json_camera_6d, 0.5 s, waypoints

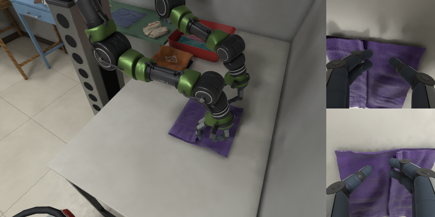R 165 103 709, -12 60 79, -93 -35 12, 29, tips 0 -24 145, 12 22 146, -12 22 147. L 268 -43 834, -12 60 79, 88 44 -19, 29, tips 0 23 145, 12 -23 147, -12 -22 147. Base. Camera 659, 0 -65 -76
{"right": {"position": [0.165, 0.103, 0.709], "rotation": [-0.345, 0.719, -0.603, -0.930, -0.348, 0.118], "gripper": 0.029, "thumb": [0.000, -0.024, 0.145], "index": [0.012, 0.022, 0.146], "middle": [-0.012, 0.022, 0.147]}, "left": {"position": [0.268, -0.043, 0.834], "rotation": [0.461, -0.670, 0.582, 0.879, 0.436, -0.195], "gripper": 0.029, "thumb": [0.000, 0.023, 0.145], "index": [0.012, -0.023, 0.147], "middle": [-0.012, -0.022, 0.147]}, "base": [0.000, 0.000, 0.000]}

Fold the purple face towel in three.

{"right": {"position": [0.224, 0.127, 0.691], "rotation": [-0.363, 0.704, -0.611, -0.932, -0.278, 0.233], "gripper": 0.029, "thumb": [0.000, -0.024, 0.145], "index": [0.012, 0.023, 0.146], "middle": [-0.012, 0.023, 0.146]}, "left": {"position": [0.327, -0.019, 0.815], "rotation": [0.465, -0.669, 0.580, 0.885, 0.358, -0.297], "gripper": 0.029, "thumb": [0.000, 0.024, 0.146], "index": [0.012, -0.022, 0.147], "middle": [-0.012, -0.022, 0.147]}, "base": [0.000, 0.000, 0.000]}
